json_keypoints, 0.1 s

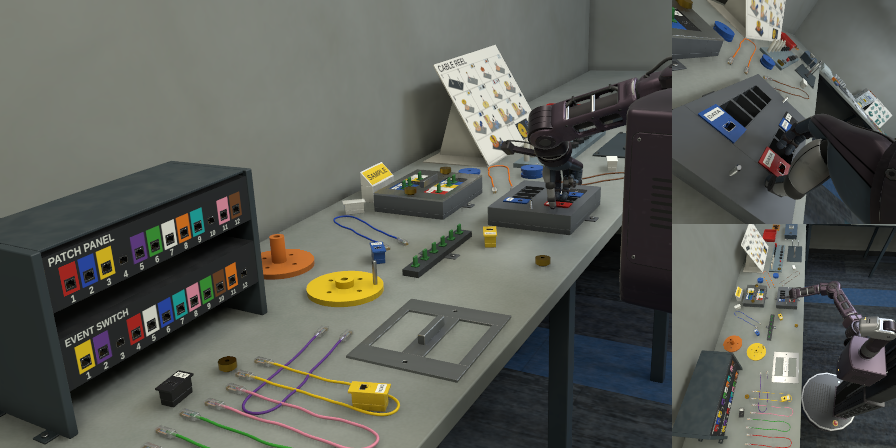R 499 -530 53, 1 -6 -100, 17 -98 7, 35, tips 13 15 104, 20 63 105, 6 63 105, -8 34 52, -18 33 48. Base. Camera -206 834 529, 66 -68 -32, -73 -68 -8
{"arm": {"points": [497.3, -522.1, 173.1, 494.4, -502.6, 51.6, 503.5, -557.1, 55.2], "thumb": [12.7, 15.3, 103.8], "index": [20.0, 63.2, 104.9], "middle": [5.5, 63.4, 104.8], "ring": [-8.3, 33.9, 51.7], "little": [-17.8, 33.4, 48.0]}, "base": [0.0, 0.0, 0.000]}

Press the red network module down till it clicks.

{"arm": {"points": [497.3, -520.0, 182.7, 494.6, -501.8, 60.9, 503.8, -556.3, 65.2], "thumb": [12.7, 15.4, 104.8], "index": [20.1, 63.2, 104.9], "middle": [5.5, 63.5, 104.8], "ring": [-8.3, 33.8, 53.6], "little": [-17.6, 32.5, 49.4]}, "base": [0.1, 0.1, 0.000]}
